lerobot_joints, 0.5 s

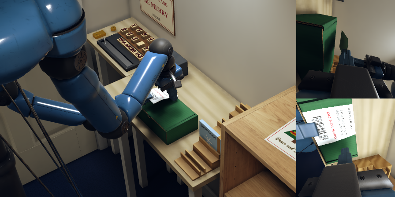R joints -21 17 91 -4 -99 -64, 540 -58 140, 17 -2 -99, 98 -11 17, 0. L joints -39 -12 79 55 35 41, 488 21 116, 98 -18 0, 0 0 100, 0. Torso joints 772. Base. Camera -327 -1095 1284, 45 62 -65, 77 -64 -7
{"right_j1.pos": -20.9, "right_j2.pos": 16.7, "right_j3.pos": 91.0, "right_j4.pos": -4.4, "right_j5.pos": -99.1, "right_j6.pos": -63.9, "right_grip.pos": 0, "left_j1.pos": -39.1, "left_j2.pos": -11.5, "left_j3.pos": 79.2, "left_j4.pos": 55.3, "left_j5.pos": 35.5, "left_j6.pos": 40.6, "left_grip.pos": 0, "t1.pos": 771.5, "forward.pos": 0.0, "left.pos": 0.0, "turn_left.pos": 0.0}

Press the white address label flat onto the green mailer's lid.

{"right_j1.pos": -21.0, "right_j2.pos": 20.2, "right_j3.pos": 83.8, "right_j4.pos": -3.8, "right_j5.pos": -96.7, "right_j6.pos": -64.0, "right_grip.pos": 0, "left_j1.pos": -46.4, "left_j2.pos": -9.1, "left_j3.pos": 77.2, "left_j4.pos": 73.3, "left_j5.pos": 36.9, "left_j6.pos": 26.8, "left_grip.pos": 0, "t1.pos": 771.5, "forward.pos": 0.0, "left.pos": 0.1, "turn_left.pos": 0.0}
